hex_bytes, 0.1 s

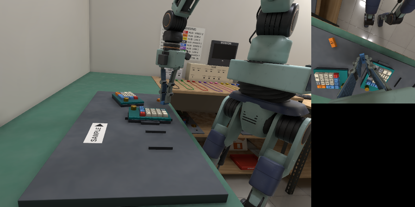R 57 179 693, -1 100 -1, 71 0 -70, 13. Camera 253, 3 29 96, 100 -10 0

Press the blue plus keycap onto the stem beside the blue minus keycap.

6C784B7EC809812A2FFFF
